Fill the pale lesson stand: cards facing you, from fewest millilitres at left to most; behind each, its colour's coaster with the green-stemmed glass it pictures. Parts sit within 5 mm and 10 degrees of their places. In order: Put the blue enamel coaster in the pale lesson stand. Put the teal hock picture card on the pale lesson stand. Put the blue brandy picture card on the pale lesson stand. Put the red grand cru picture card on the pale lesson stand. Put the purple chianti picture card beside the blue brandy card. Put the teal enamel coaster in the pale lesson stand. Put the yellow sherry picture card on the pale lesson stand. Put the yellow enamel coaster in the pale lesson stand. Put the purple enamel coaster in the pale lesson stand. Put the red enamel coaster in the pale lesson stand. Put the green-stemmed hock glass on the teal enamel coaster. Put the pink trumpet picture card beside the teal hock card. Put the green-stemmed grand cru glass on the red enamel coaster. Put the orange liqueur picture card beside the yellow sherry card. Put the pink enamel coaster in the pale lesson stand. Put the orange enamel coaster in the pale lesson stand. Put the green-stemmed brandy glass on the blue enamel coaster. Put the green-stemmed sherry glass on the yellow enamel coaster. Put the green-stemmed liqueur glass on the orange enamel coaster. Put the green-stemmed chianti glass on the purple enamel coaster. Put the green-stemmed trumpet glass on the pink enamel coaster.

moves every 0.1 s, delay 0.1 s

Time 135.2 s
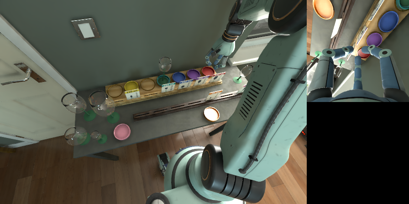C562 R586623371500600497478503597023t500479645i516510644m484509644e560519301 E486562

R553510491499500499500t500498501
R552511492499500499500
R552512491499500499500
R553512491499500499500
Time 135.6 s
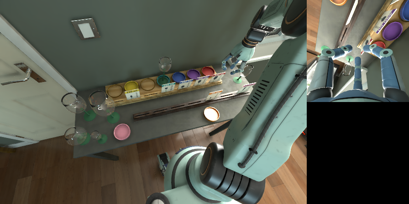C562 R609627366500600495478504597032t500475647i521512646m480512647e571523303 E486562

R552513491
R551514492
R548515492
R544516492499500499500
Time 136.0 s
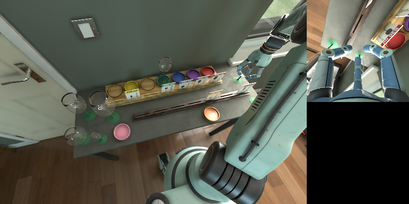C562 R632633362500600494478505597032t500475647i521512646m480512647e583530306 E486562

R533516494
R522516497
R510513499
R503511499
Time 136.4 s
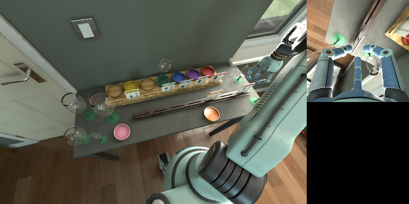C562 R647640359500600493478507597032t500475647i521512646m479512647e593538308 E486562

R500509499
R500507500
hold
hold
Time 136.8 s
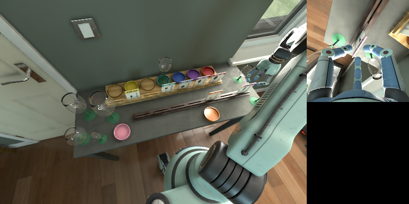C562 R648644359501600493478507597032t500475647i521512646m479512647e594540309 E486562

hold
R500505500
R500511501
R500518501
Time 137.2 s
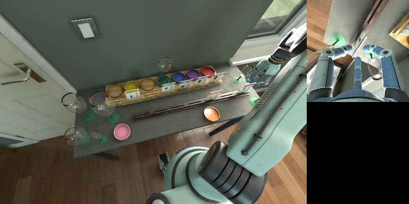C562 R648645359501600493478507597032t500475647i521512646m479512647e594540309 E486562

R500523500
R499523500
R500521500
R500518500
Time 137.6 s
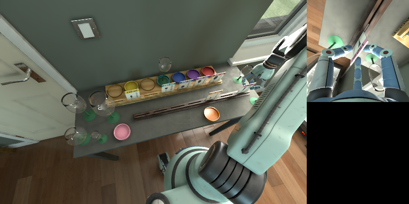C562 R648654359501600493478507597032t500475647i521512646m479512647e596544311 E486562

R500513500
R500509500
R500506500
hold
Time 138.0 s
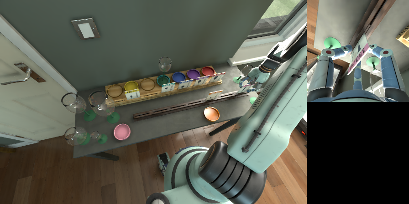C562 R648660359501600493478507597032t500475647i521512646m479512647e597547313 E486562

R500501500
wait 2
Rt500505500i496498500m504498500
hold
Rt500505500i496498500m504497500
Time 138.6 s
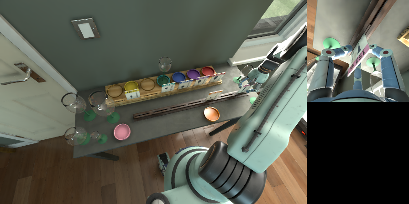C562 R648661359501600494478507597031t500477647i520512646m480512647e597548313 E486562

Rt500505500i496498500m504497500
Rt500505500i496498500m504497500
Rt500505500i496498500m505498500
Rt500505500i496497500m505498500
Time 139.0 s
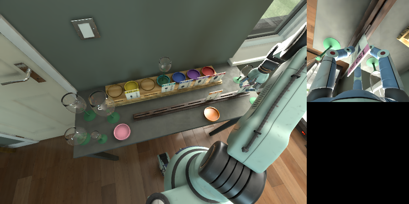C562 R648661359501600494478507597018t500484647i515509647m485508647e597548313 E486562

Rt500505500i496497500m505498500
Rt500505500i496497500m505497500
Rt500505500i496498500m505497500
Rt500500499i495497500m501499500
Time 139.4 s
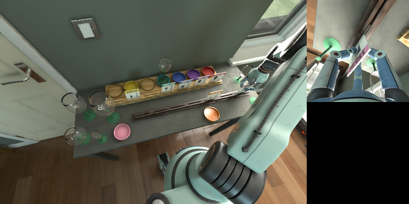C562 R648661359501600494478507597007t500489647i511506647m490506647e597548313 E486562

Rt500502499i499499499m502498499
Rt500515492i484490489m517489488
Rt500528483i472483475m531481473
Rt500534473i465478462m536477460
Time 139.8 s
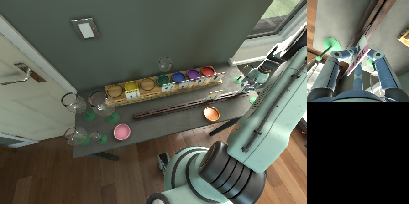C562 R648661359501600493478507597001t500490647i507505646m494505646e597548313 E486562

Rt500533474i466478464
R500496500i466479463m535478461
R500490500t500532475
R498483502
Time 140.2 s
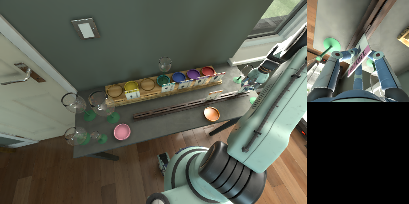C562 R648660359501600493478507597000t500493646i506505645m496505645e597548313 E486562

R496478507
R492478515
R486483524
R477488524
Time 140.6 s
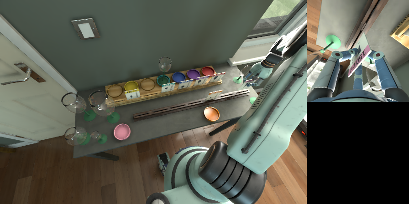C562 R646652362501600494478506597000t500493646i506505645m496505645e595544312 E486562

R467492516
R457494508
R450496500
R446496495
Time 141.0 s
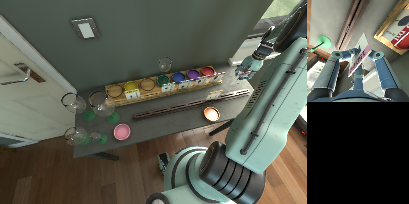C562 R632648370501600493478507597000t500493646i506505645m496505645e587541314 E486562

R445496493501500501500
R445497491
R446497490
R446497489
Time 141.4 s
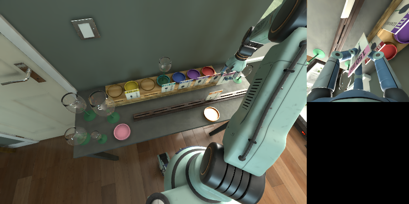C562 R608647368501600495478505597000t500493646i506505645m496505645e574531311 E486562

R446497489501500501500
R446498488
R447498487501500501500
R446498487
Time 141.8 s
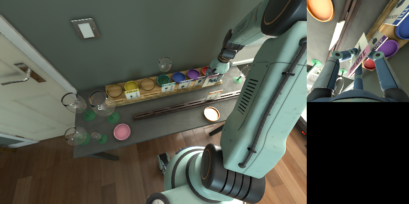C562 R585645364501600496478504597000t500493646i506505645m496505645e562523307 E486562

R447498487501500501500
R447498488
R446497487
R447497488501500501500
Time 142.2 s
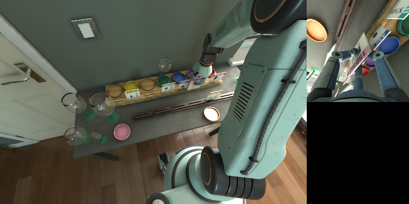C562 R561645358501600498478503598000t500493646i506505645m496505645e551518301 E486562

R446498488
R446498488
R446497489500500501500
R446497490
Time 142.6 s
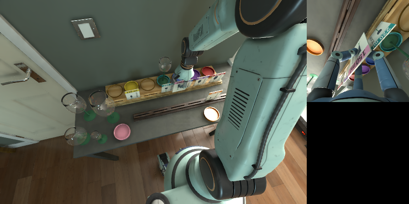C562 R537644354501600499478501598000t500493646i506505645m496505645e542516297 E486562

R446497491500500501500
R448496493
R449495495501500501500
R458496500
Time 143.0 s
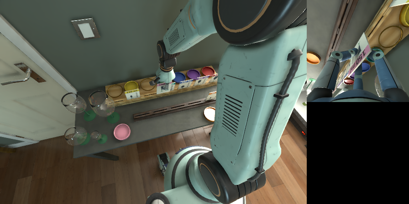C562 R513642350501600499478501598000t500493646i506505645m496505645e533516295 E486562

R470495508
R481502513
R488514513
R493521510
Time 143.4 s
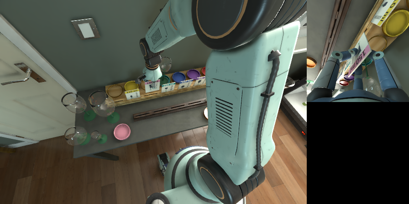C562 R499641353500600500478500598000t500493646i506505645m496505645e527519297 E486562

R497522504
R499519501
R500513500
R500507500
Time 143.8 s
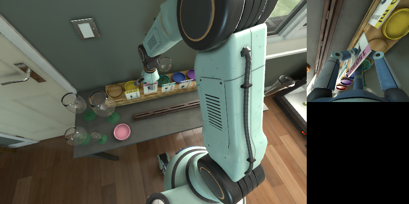C562 R497650355500600500478500598000t500493646i506505645m496505645e524524303 E486562

R500504500
hold
hold
hold
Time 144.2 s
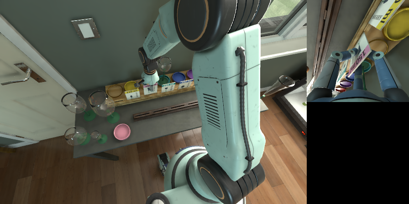C562 R497652356500600500478500598000t500493646i506505645m496505645e524525304 E486562

hold
R501501500
R501502500500501500500
R501504500
R500504500
R500504500
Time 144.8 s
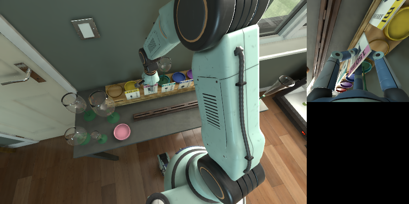C562 R497654356500600500479500598000t500493646i506505645m496505645e524526305 E486562

R500504500
R500504500
R500504500
R500505500
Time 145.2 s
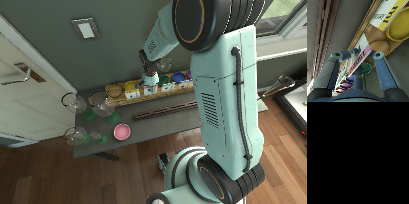C562 R497655356500600500479500598000t500493646i506505645m496505645e523526306 E486562

R500506500
R500506500
R500505500
R500505500
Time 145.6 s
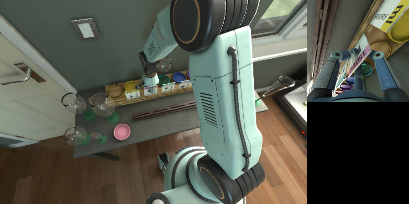C562 R497658356500600500479500598000t500493646i506505645m496505645e523527307 E486562

R500506500
R500505500
hold
hold
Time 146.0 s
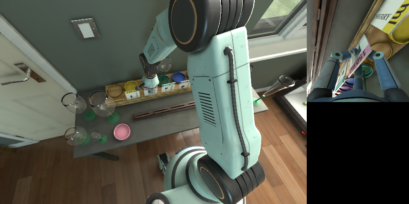C562 R497660356500600500479500598000t500493646i506505645m496505645e522529308 E486562

R500500500t500525483i472482475m528481473
R500499500t500509495i489493493m511493493
Rt500499500i501500500m499500500
Rt500497500i502501500m498501500
Rt500496499i504502499m496502499
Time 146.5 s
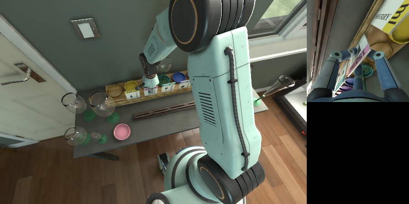C562 R497659356500600500479500598002t500490647i507506646m494506646e522529308 E486562

R500499500t500484499i514507500m485507500
R500494500t500470499i525513501m475513500
R500488500t500465500i532517502m467517501
R498478498t500465501i535519501m465519501
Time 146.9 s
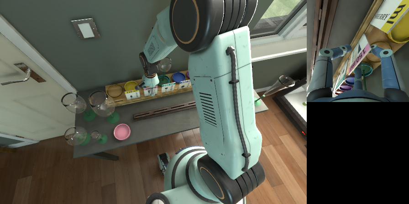C562 R497658356500600500479500598044t500467646i525515646m477515646e522528307 E486562

R494469496t500471500i529516500m470516500
R487461491t500482500
R480458487
R474458484
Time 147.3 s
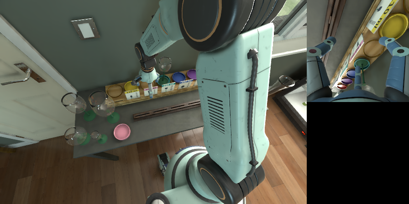C562 R493643353500600500479500598116t500433647i557533647m443533647e524521300 E486562

R470462481
R467465478
R466468477
R464471477
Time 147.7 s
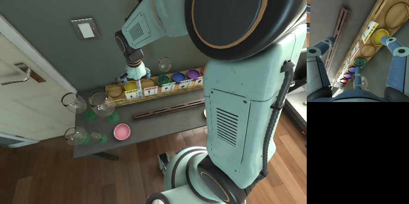C562 R480627344500600500479500598119t500432647i558534647m442534647e524515289 E486562

R463472477
R463473476
R462474476
R461475475499499501500
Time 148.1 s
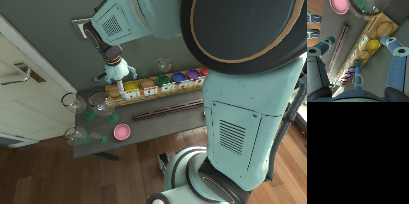C562 R463614334500600500479500598119t500432647i558534647m442534647e522513283 E486562

R461477475
R462481476499500500500
R466486478
R474495483
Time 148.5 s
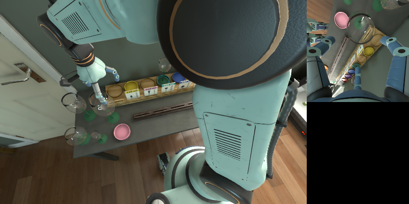C562 R446605324500600500479500598119t500432647i559534647m442534647e516514280 E486562

R482503489
R491509494
R497510498
R500508500
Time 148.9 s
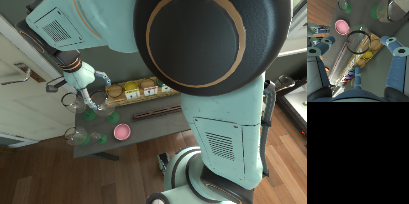C562 R440606320500600499479501598119t500432647i559534647m442534647e511516279 E486562

R501506500
hold
R500501500
hold
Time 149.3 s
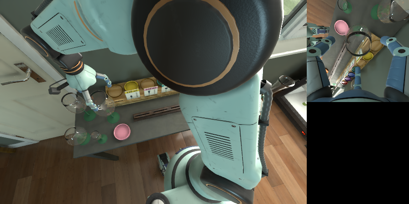C562 R440608320500600499478501598119t500432647i559534647m442534647e510516280 E486562

hold
R500505501
R499512502
R499518502
R499522501
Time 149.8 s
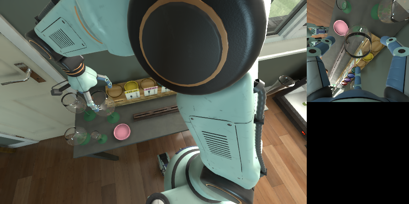C562 R440613320500600499478501598119t500432647i559534647m442534647e509517281 E486562

R499526500
R500527500
R500525500
R500522500
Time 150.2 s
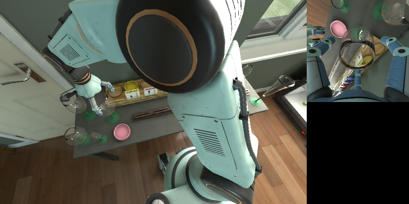C562 R439623320500600499478501598119t500432647i559534647m442534647e506520283 E486562

R501517500
R500513500
R500509500
R500507500
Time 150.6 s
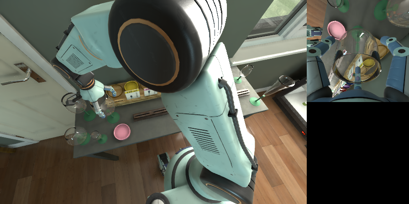C562 R439630320500600499479501598119t500432647i559534647m442534647e504522284 E486562

hold
hold
hold
Rt500514500i490494500m510494500
hold
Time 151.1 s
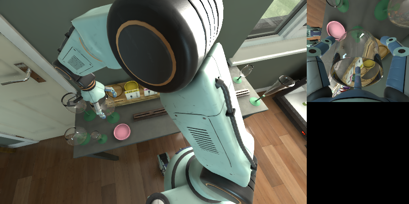C562 R439631320500600499479501598119t500432647i559534647m442534647e503522285 E486562

Rt500511500i490494500m510494500
Rt500494500i490494500m510494500
Rt500495500i496498500m504498500
Rt500502500i490495500m509495500
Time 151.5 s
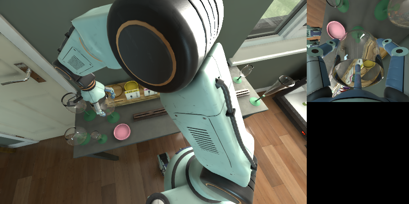C562 R439631320500600499478501598095t500443647i548527647m453527647e503522285 E486562

Rt500511500i484492499m516492499
Rt500511500i484492498
Rt500509500
hold
R500497500
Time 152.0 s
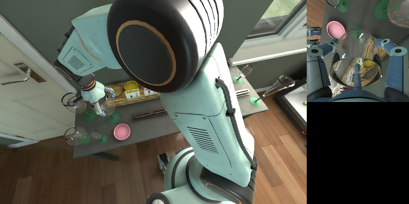C562 R439631320500600499478501598092t500442647i547525647m454525647e503522285 E486562

R500491500
R501481501
R503470502
R508460504
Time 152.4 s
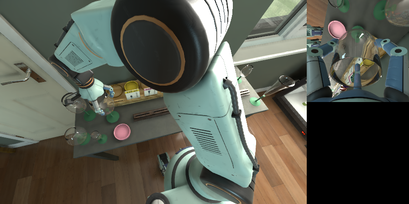C562 R440626321500600499478501598092t500442647i546525647m454525647e505521284 E486562

R514454507
R522455510
R529460514
R536467519
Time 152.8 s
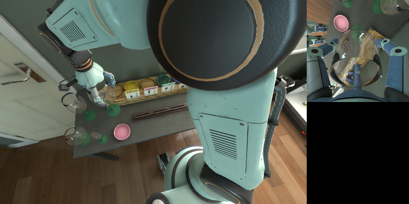C562 R447607324500600499478501598092t500442647i546525647m454525647e514515280 E486562

R541476521
R545482522
R547487523
R547492524
